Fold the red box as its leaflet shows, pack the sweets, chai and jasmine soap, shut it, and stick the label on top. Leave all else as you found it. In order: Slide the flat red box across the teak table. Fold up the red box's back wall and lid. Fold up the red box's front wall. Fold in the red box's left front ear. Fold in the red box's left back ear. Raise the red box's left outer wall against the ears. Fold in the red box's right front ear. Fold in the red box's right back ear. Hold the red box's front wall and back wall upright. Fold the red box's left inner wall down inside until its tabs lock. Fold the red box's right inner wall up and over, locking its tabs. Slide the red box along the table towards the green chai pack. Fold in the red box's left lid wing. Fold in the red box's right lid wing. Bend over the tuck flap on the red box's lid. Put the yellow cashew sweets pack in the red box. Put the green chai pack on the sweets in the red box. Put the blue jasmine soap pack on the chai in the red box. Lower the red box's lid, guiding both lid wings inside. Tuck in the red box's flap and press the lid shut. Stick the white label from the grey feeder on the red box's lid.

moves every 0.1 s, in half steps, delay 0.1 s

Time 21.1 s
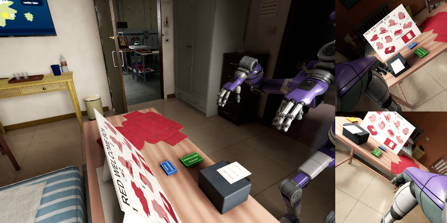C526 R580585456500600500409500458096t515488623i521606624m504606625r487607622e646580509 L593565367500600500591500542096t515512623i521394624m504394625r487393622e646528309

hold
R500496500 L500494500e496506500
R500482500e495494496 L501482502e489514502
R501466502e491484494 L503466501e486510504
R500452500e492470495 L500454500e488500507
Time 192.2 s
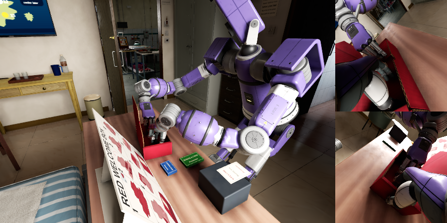C526 R469613443489599501537505407004t517545623i523565624m507564623r489543556e513579513 L482615408484598493539500408056t515489625i524418626m506418625r490460566e564583365

L536500513508510476500
R499500503500494500500 L528500515507500484500
R497500507500488500500 L518500517503490493500
R495500508500484500500 L516500518500486500500
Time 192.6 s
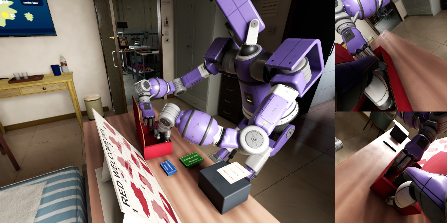C526 R469613443489599501539505408004t517545623i523565624m507564623r489543556e513579513 L489615411497600499536500407056t515489625i524418626m506418625r490460566e563582365

R497500507500486500500 L513500518500486500500
R498500504500492500500 L507500512
Li500500499
hold
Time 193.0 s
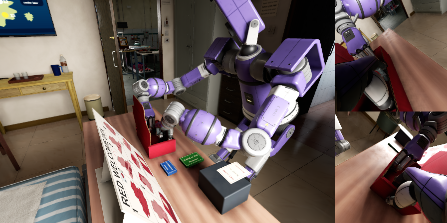C526 R468613444489599500546505412004t517545623i523565624m507564623r489543556e511578512 L491615414497600499543500410056t515489625i524418626m506418625r490460566e566585365

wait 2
Rt499520490
R500500500
hold
R503500501 Li500499501
hold
R500498500
L501500497i500501500
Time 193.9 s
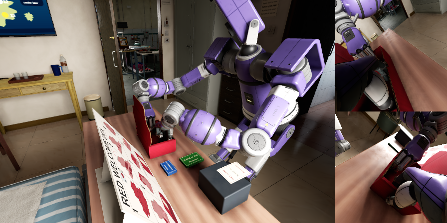C526 R469613444488599500546505412004t517545623i523565624m507564623r489543556e512578513 L491615414497600499543500410057t515489625i524417626m506418625r490460566e566585365

Rt499519491i499490496 L493478493499498503500t500495500i500505500m500506500
L481438481501498509500t500489500i500511500m500511500
L480414465500496512500t500489500i500512500m500512500
L491420449500496512500t500496499i500503499m500502499r500500499
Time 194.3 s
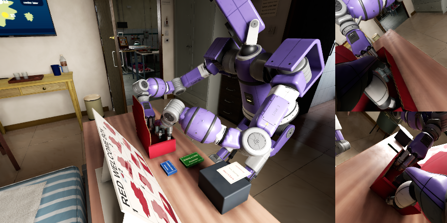C526 R468613444489599500546505412004t517545623i523565624m507564623r489543556e511578512 L489610412494600499544501410046t515484625i524423626m506423625r490460566e565583364

L507454439503498508500t501481495i499510497m500509497r500500497
L519496436t500497500i500502500m500502500r501500500
L519534448504500502500t501488497i499507499m500507499r500500499
L512562471t500507502i501498501m500498502r500500501
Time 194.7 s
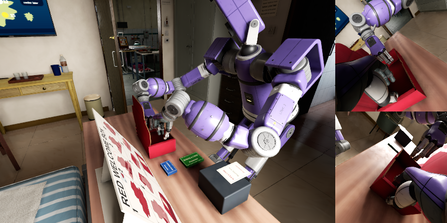C526 R468613444489599500546505411004t517545623i523565624m507564623r489543556e511578512 L489599400488599500545505411021t515469622i523433624m506433624r490460565e568580356

L505558490503500501500r500500501
L502534499
hold
L500500500
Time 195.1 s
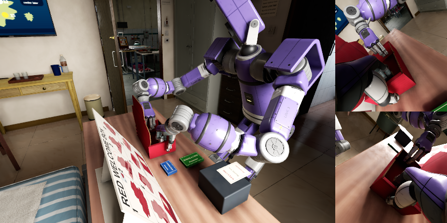C526 R468613444489599500546505411004t517545623i523565624m507564623r489543556e511578512 L491609397488599502545507411029t515475624i524431625m506431626r490460566e573584356

hold
L500506500
L498518501
L498526501
L498526501
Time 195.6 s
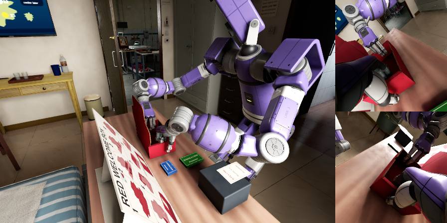C526 R468613444488599500546505411004t517545623i523565624m507564623r489543556e511578512 L491611397488599502545507411030t515476624i524431625m506431626r490460566e573584356

L500524500
R500502500 L501528497
L502530496
L502532496r500500504
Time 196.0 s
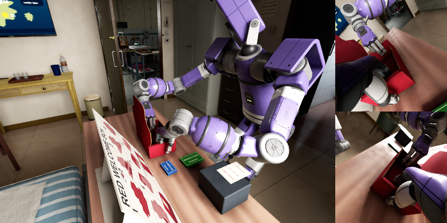C526 R468613444488599500546506411004t517545623i523565624m507564623r489543556e511578512 L490613397485599502545508411030t515476624i524431625m506431626r490460562e574585357

L504536495
L504538495
L504538495
Lr500500506
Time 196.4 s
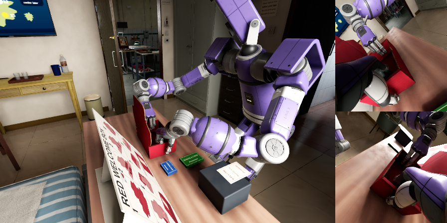C526 R469613444488599500546506411004t517545623i523565624m507564623r489543556e511578512 L490613397484599502544509411030t515476624i524431625m506431626r490459561e574585357

Lr500500507
Lr500500508
Rt498518491i499490497m499491495 Lr500500509
Rt499509496i500495499m500495498 L506522494t500505500i500494500m500494500
R497498499t501500500i500500499m501500500 L506492494t500509500i500490500m500491500r499500511
Rt500499500i500501500m500501500 L504456495r499500511
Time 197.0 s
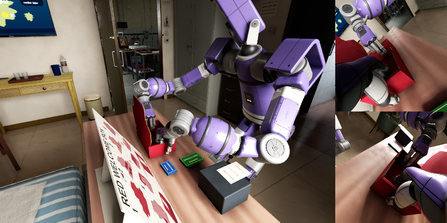C526 R469613444488599500546506411005t516544623i523565624m506564623r489543556e512578512 L490613397484599501545508411036t515479625i524428625m506428626r490459563e574585357

Rt500499500i500502500m500502500 L501418497t500504500r500500509
R501498502t499499499i500502500m500502500 L502408496500492493500r501501498
Rt499498500i500503500m500503500 L506424491498482485500r501501494
R502494499t499486501i500509501m500509501r500499504 L509450487499472479500
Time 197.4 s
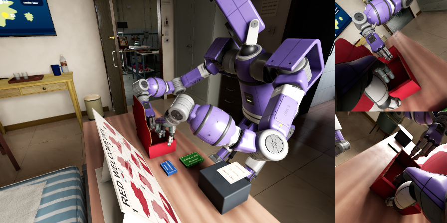C526 R468612444488599500546505411010t517542623i523568624m507567623r489543556e511578512 L491598396490599501548506413048t515485624i524421625m506422626r490460571e570580354

R501480497t499477501i500516501m500515501r500499505 L509468485504470481500r500500497
R501456497t499476500i500517501m500516501r500499505 L511480479510468482500
R502428499t499484500i500510501m500509501r501499505 L510488478514468484500
R501418497i500503500m500502501r501499504 L511492479514466484500
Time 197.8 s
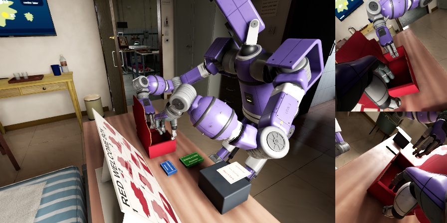C526 R469606444488599500546505411050t515519624i523585625m507583625r489542561e510576512 L494592392503600504567501425048t515485625i524421625m506422626r490460566e569577352

R501426497t500497500i500498500m500498500r500499504 L510492478515466486500
R513448480499506498500i500497500m500497500r500499502 L510494470514466489500
R531468452496520498500t500499500i500496500m500497500 L508498460515466490500
R542492436495526496500i500496500 L508500453515466490500
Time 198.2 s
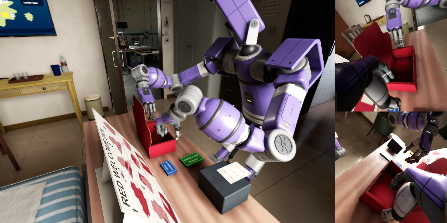C526 R470593441489599500543505410054t515514624i523584625m507582625r490540566e507571511 L496590388510598516583501444048t515485625i524421625m506422626r490460566e572578350

R542510436495524496500 L508500448516466492500
R532532449496516500500 L508502448515466493500
R523550465497508502500 L507502446515464493500
R512568478 L501502452516464495500
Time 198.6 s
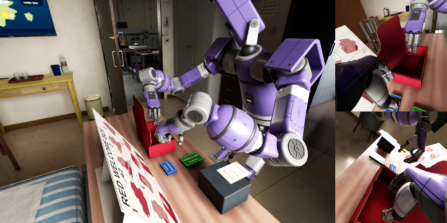C526 R478596429489599499529502404052t515514624i523581625m507580625r490540566e509576508 L497590378510595529594501466048t515485625i524421625m506422626r490460566e579579347

R504580491499498503500 L490502461517464497500
R499584498 L475502471517466497500
R498574501 L464502480516466499500
R499558503 L457502487516464499500
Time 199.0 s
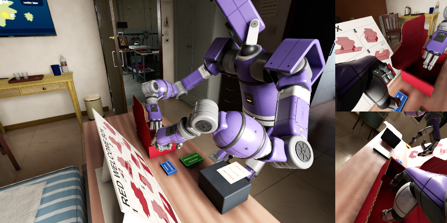C526 R479612427488599498530502405052t515514624i523581625m507580625r490540566e513582508 L494590371503590543600501491048t515485625i524421625m506422626r490460566e583580346

R498536504 L455504488516464499500
R499522506 L453502492515466502500
R498526508 L454504498513470501500
R496528509i501499500 L460504516510478501500
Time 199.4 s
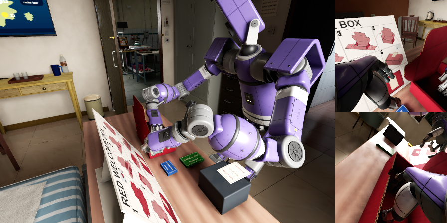C526 R479617427488599496530500405052t515514624i523581625m507580625r490540566e516585508 L484590369491585552599501516048t515485625i524421625m506422626r490460566e580582349

Ri501499501 L468502536506486501500
L479502553
L486502561
Ri500497501 L494502546
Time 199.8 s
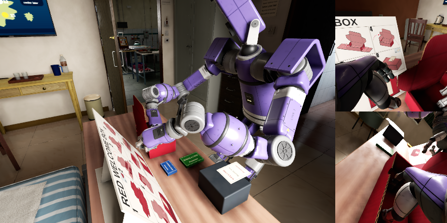C526 R478617428488599495530499405051t516515624i524582625m507580625r490540566e516585509 L479590377486583554597500524048t515485625i524421625m506422626r490460566e576584354

Rt499498501 L498502523
L508502505
Ri500496501 L524502501502496499500
Rt499497500 L538502504502492499500
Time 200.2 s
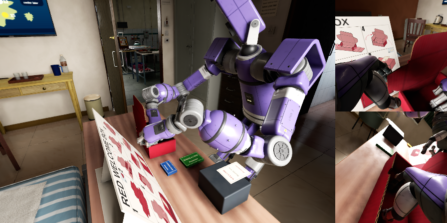C526 R478617428488599495530499405051t515515625i524582625m507580625r490540566e516585509 L480590382486583554597500524048t515485625i524421625m506422626r490460566e576586356

R499528506506498501500 L540500511500488500500
L535502523499484498500
Ri501496500 L528502534499478498500i499502500
L519502542500472500500i499503500
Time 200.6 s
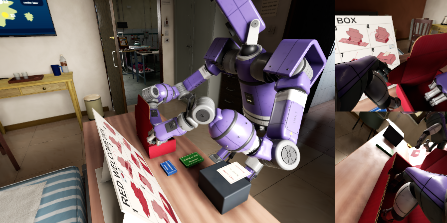C526 R478617427488599495531499405052t516514625i523581626m507580625r490540566e516585509 L488590385481583552594500534049t515485625i524419625m506421626r490460566e583590356

L512500549502470499500i500504500
R498528508t498498500 L503500557502468499500i501505500
L493500561500468500500i501505500
L492500547500476500500
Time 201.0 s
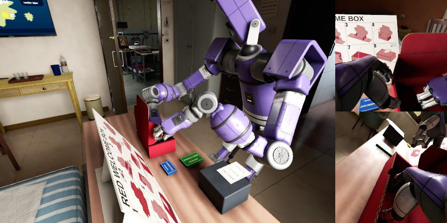C526 R478617427488599495530499405052t516513624i524580625m507580625r490540566e516585509 L490590393471583548585500553049t515485625i523420625m506422626r490460566e584595363

L493500526i502504500
Rt497498500 Li502504500
hold
hold
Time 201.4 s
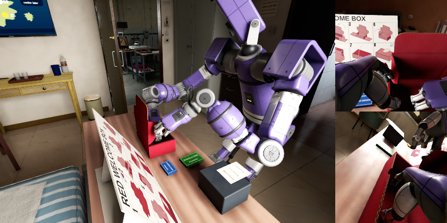C526 R478617427488599495530499405052t516513624i524581625m507580625r490540566e516585509 L489590398466583544579500562047t515485625i524423626m506422626r490460566e581597369

L497502502i500501500
Ri500496500 L503502493500508500500e510494482
L516502476500520500500i500499500
Rt497497500i500495500 L526502462499530498500
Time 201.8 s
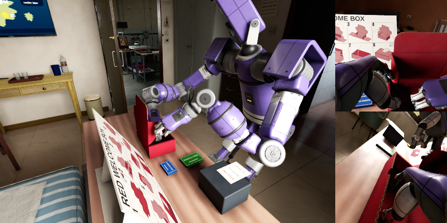C526 R478617428488599495530499405052t515514624i524581625m507580625r490540566e516585509 L490590398467583545581500558047t515485625i524424626m506422626r490460566e581597367

L533502463496532498500
Rt497497500i501495501 L536500468493532497500i500499500
L540500473491532496500
L541498475488532496500
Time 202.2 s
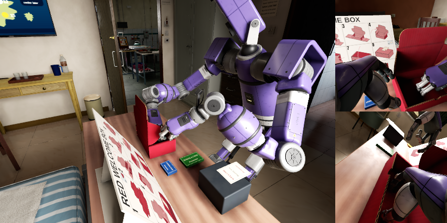C526 R478617427488599495530499405053t514512624i524581625m507580625r490540566e516585509 L498590391479585549592501539047t515485625i524422626m506422626r490460566e589593357

Rt500500501 L543498475487530494500
Rt500501500 L532498480490522495500
Rt501501500i500494500 L515502490495512496500
Ri500496500m500499500
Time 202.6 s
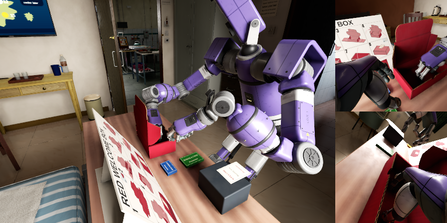C526 R478617428488599495530498405054t513512625i524581626m507580625r490540566e516585509 L507590386490589544598500521048t515485625i524422626m506422626r490460566e595589349

Rt502509499i500494499m499496499r500500499
Rt503515498i499492499m499493498r500500497 L497500499
Rt503517498i499490499 Lt500501500i500498500m500499500
Ri499490500r500500497 Lt500507501i499491501m500495500r500501505
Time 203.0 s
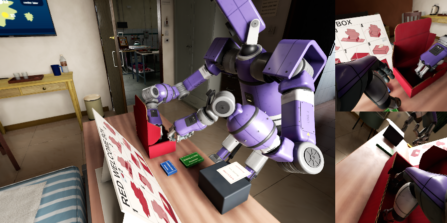C526 R478617428488599495531499405044t514519623i524582625m506575624r490540564e516585509 L507590386491589544598500521048t515485625i524422626m506422626r490460566e595588349

Rt501508499m500499500r500500497 Lt500516501i498483501m499486501r499499524
Rt501503500 Lt500523499i497477499m499478500r497473549
Rr500500497 Lt500520497i498485498m498479499r497445548
Li499491498m499486499r498437526
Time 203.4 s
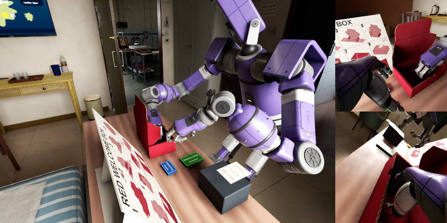C526 R479617427489599494531498405032t516529622i523580625m506573623r490540560e516585509 L507590386491589544598500521089t515505625i522399626m505403626r488448608e595588349

Rr500501497 Lr500464505
Lr501484498
Rr500501498 Lr500493499
Rt500498500i500493500m500501500r500501499 Lr500495499
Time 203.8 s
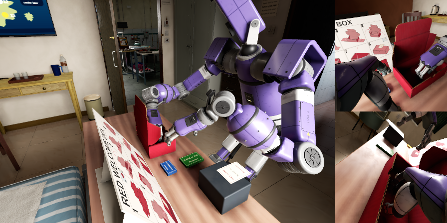C526 R479617427489599494531498405032t516529622i523580625m506573623r490541557e516585509 L507590386491589544598500521096t515512623i521396625m504394626r488396622e595588349

Rt500494501i500495500m500502501r500501499
Rt500492501i500496500m500504501r500501499
Rt500491502i500497501r500501501
Rt500490502m500503501r500500502
Rt500490502i501498501r500499503
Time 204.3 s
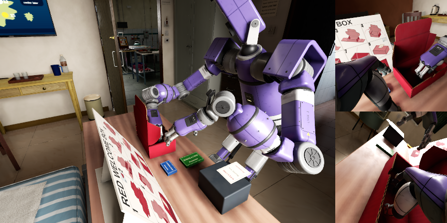C526 R479617427489599494531498405036t516527623i523581624m506576624r490543556e516585509 L507590386491589544598500521096t515512623i521396625m504394626r488393621e595588349

Rm500502500r500499503
Rt500491501r500499503
Rt499491501r500499503
Ri500499501r500499503
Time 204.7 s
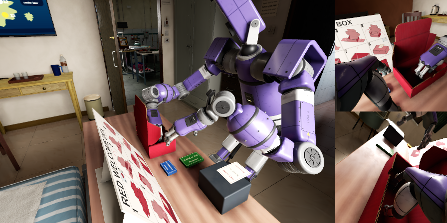C526 R478617427488599495531499405041t516524623i524581625m506579625r490542560e516585509 L507590386491589544598500521096t515512623i521396625m504394626r488393621e595588349

hold
Rt500493501r500500502
hold
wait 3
Rr500500501
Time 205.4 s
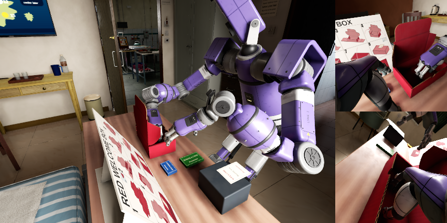C526 R478617428488599495531499405046t515519624i523581625m506579625r490541564e516585509 L507590386491589544598500521096t515512623i521396625m504394626r488393621e595588349

Rm500501500
hold
hold
Rt500497500
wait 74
R501512502 L491502513494514501500t500488502i500506501m500506500r500506500
R502492496 L487500525487528501500t500483502i500511501m500511500r500512500
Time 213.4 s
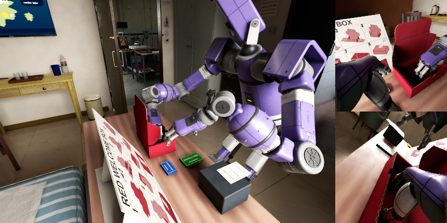C526 R478617428488599495531499405049t515516624i523582625m506580625r490541565e516585509 L507590386491589544598500521096t515512623i521396625m504394626r488393621e595588349

R504452495 L484498531482536502500t500484501i500510500m500511500r500512500
R507408496t500498501r500499501 L489496531482536502500t500488500i500506499m500511500r500512500
R507388507502502499500t500498500 L489498531482536502500t500490500i500507499m500511500r500512500
R506400520502506496500t500499500r500500501 L490498532482534502500i500510500m500512500r500512500
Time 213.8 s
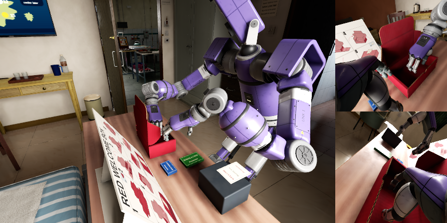C526 R479608427488599497531501405050t515514624i523580626m506580625r490540565e513582508 L505590391499593536600502498071t515494624i521409626m504407626r488407622e588586349

R490430537501516490500 L489498531482534502500t500499500i500504500m500502500r500503500
R480460550501524483500 L488498534482536502500t501488499i500503500m500502499r500501500
R472482557501530478500 L484500531483536503500t500499500m500503500r500502500
R468492558501532476500 L480500532484534505500t500495500i500504500m500503500
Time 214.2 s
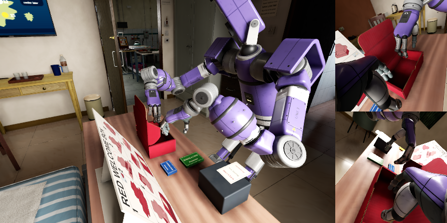C526 R478592434494600499521500402051t515513624i523580626m506580625r490540566e510576511 L503589397505597523596501473056t515486624i521416626m504415625r488416622e579582350

R466494559501534476500 L475502532485534507500t501481496i500514498m500509499
R466494559501532476500 L471502532486534508500t500503500i500502500m500502500
R466494559500534477500 L468502532487536510500
R464496556499534479500 L467502530487536510500
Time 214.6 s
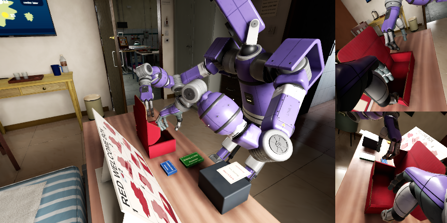C526 R472590446512599499497499400051t515513624i523580626m506580625r490540566e511574518 L498590404505599510586501450035t516474623i521425625m504422625r488419622e571579353

R462500552497536483500 L465504531487534510500
R458502550494536483500 L465504531487534510500
R460502549494536483500 L467510530487534510500
R459500547494536483500 L470520528489534509500
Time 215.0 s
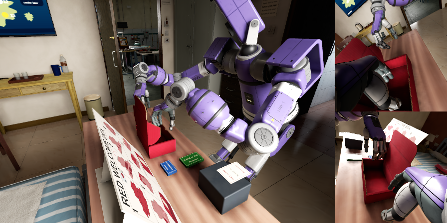C526 R465590457524597491472498404051t515513624i523580626m506580625r490540566e513572523 L490590410499600501571501429051t515486624i521420626m504420625r488419622e563576357

R461500539495538484500 L476538522491530508500
R459502528495538484500 L481558514491524508500
R458504505492536486500 L488578507493516507500
R457504484489536486500 L494592501496512505500
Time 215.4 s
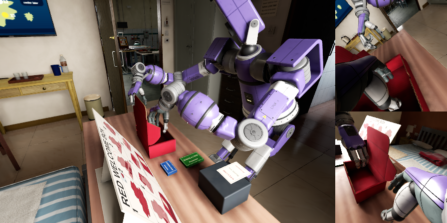C526 R457590465532593480447500415051t515513624i523580626m506580625r490540566e514571526 L485598414492600494554499416051t515486624i521420626m504420625r488419622e559575362

R458504474487538487500 L499590498
R460502473488536489500 L501576497
R462502470488534489500 L502552496
R471502464489532490500 L502530496
